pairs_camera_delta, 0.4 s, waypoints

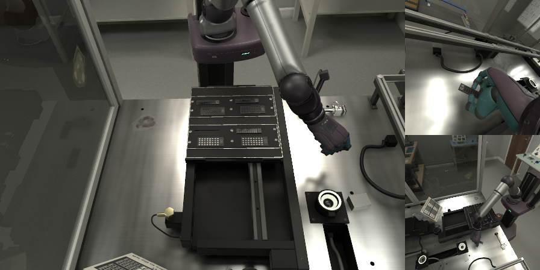R 360 32 942, 17 51 84, 77 46 -43, 5, tips 18 32 107, 19 60 109, 7 44 64, -10 42 57, -22 41 52. Base. Camera 1706, -6 -63 -78

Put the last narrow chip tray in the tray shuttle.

position x=-120 y=-30 z=-4 rotation rx=+2.2 ry=+13.3 rz=+15.3 grip=-5 thumb thumb_x=+0 thumb_y=+7 thumb_z=-4 index index_x=+1 index_y=-9 index_z=-4 middle middle_x=+0 middle_y=+0 middle_z=+0 ring ring_x=+0 ring_y=+0 ring_z=+0 little little_x=+0 little_y=+1 little_z=-1 | base forward=+0 left=+0 turn_left=+0.0
